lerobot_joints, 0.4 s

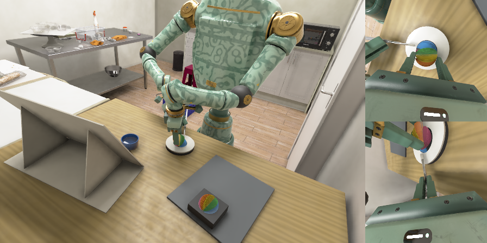R joints 39 35 -76 106 -130 40 29, 353 16 47, 12 76 -64, 37 -63 -68, 6. L joints 37 -6 -26 73 132 150 89, 453 71 51, -16 1 -99, 83 53 -13, 52. Torso joints 450. Base. Camera 967 501 554, -66 -53 -54, -66 75 7
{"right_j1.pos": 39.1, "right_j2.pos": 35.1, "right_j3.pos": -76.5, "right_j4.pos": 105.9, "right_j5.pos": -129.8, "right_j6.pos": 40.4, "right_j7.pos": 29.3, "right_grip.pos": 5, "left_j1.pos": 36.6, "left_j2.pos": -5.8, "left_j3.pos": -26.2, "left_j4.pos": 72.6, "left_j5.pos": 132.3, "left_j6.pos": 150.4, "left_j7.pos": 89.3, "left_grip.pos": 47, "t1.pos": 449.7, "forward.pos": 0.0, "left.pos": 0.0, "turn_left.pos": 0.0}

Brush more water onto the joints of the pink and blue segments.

{"right_j1.pos": 40.2, "right_j2.pos": 42.7, "right_j3.pos": -75.7, "right_j4.pos": 110.0, "right_j5.pos": -121.9, "right_j6.pos": 39.7, "right_j7.pos": 23.6, "right_grip.pos": 0, "left_j1.pos": 36.6, "left_j2.pos": -5.8, "left_j3.pos": -26.1, "left_j4.pos": 72.5, "left_j5.pos": 132.3, "left_j6.pos": 150.4, "left_j7.pos": 89.3, "left_grip.pos": 46, "t1.pos": 449.7, "forward.pos": 0.0, "left.pos": -0.1, "turn_left.pos": 0.0}
